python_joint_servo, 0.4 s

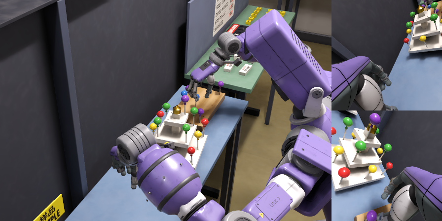R joints 124 67 -74 112 96 -68 1, 510 -208 154, -1 0 -100, 71 71 -1, 28, tips 15 25 125, 23 68 126, 6 68 125, -10 40 66. L joints 142 81 -83 98 109 -78 -20, 489 360 215, 0 0 -100, -77 64 0, 42, tips 15 -18 124, 24 -75 126, 6 -75 126, -10 -41 66. Torso joints 302. Camera 50 1063 980, 36 -75 -55, -90 -44 2
right.servo_j([2.162, 1.177, -1.288, 1.960, 1.667, -1.187, 0.012])
right.gripper.move(0.028)
right.move_thumb(0.015, 0.025, 0.125)
right.move_index(0.023, 0.068, 0.126)
right.move_middle(0.006, 0.068, 0.125)
right.move_ring(-0.010, 0.040, 0.066)
left.servo_j([2.474, 1.412, -1.453, 1.714, 1.910, -1.369, -0.346])
left.gripper.move(0.042)
left.move_thumb(0.015, -0.018, 0.124)
left.move_index(0.024, -0.075, 0.126)
left.move_middle(0.006, -0.075, 0.126)
left.move_ring(-0.010, -0.041, 0.066)
torso.move(0.302)

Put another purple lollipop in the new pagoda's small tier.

right.servo_j([2.078, 1.207, -1.309, 1.984, 1.620, -1.097, -0.009])
right.move_ring(-0.010, 0.040, 0.065)
left.servo_j([2.474, 1.412, -1.453, 1.714, 1.909, -1.369, -0.345])
left.move_index(0.024, -0.076, 0.126)
left.move_ring(-0.010, -0.041, 0.065)
